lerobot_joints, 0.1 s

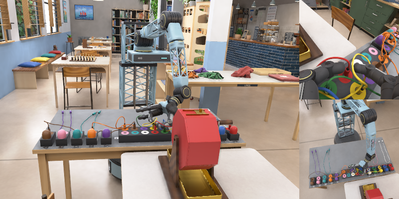R joints -4 69 1 89 77 -54 55, 873 -153 94, 44 -75 -49, -80 -58 16, 16, tips 0 -21 158, 30 125 157, 0 19 160, -30 122 160. Torso joints 642. Base. Camera 1984 -549 614, -91 29 -31, 30 95 4
{"j1.pos": -4.1, "j2.pos": 68.9, "j3.pos": 0.7, "j4.pos": 89.4, "j5.pos": 77.0, "j6.pos": -54.1, "j7.pos": 54.6, "grip.pos": 11, "thumb_x.pos": 0.0, "thumb_y.pos": -21.1, "thumb_z.pos": 158.0, "index_x.pos": 30.3, "index_y.pos": 125.0, "index_z.pos": 156.7, "middle_x.pos": 0.0, "middle_y.pos": 18.6, "middle_z.pos": 160.0, "ring_x.pos": -30.3, "ring_y.pos": 121.6, "ring_z.pos": 159.8, "t1.pos": 641.6, "forward.pos": 0.0, "left.pos": 0.0, "turn_left.pos": 0.0}

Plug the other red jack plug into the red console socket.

{"j1.pos": -4.1, "j2.pos": 69.0, "j3.pos": 0.7, "j4.pos": 89.3, "j5.pos": 77.0, "j6.pos": -54.1, "j7.pos": 54.5, "grip.pos": 7, "thumb_x.pos": 0.0, "thumb_y.pos": -17.6, "thumb_z.pos": 158.0, "index_x.pos": 30.3, "index_y.pos": 124.4, "index_z.pos": 157.0, "middle_x.pos": 0.0, "middle_y.pos": 15.1, "middle_z.pos": 160.0, "ring_x.pos": -30.3, "ring_y.pos": 125.4, "ring_z.pos": 155.8, "t1.pos": 641.5, "forward.pos": 0.0, "left.pos": 0.0, "turn_left.pos": 0.0}
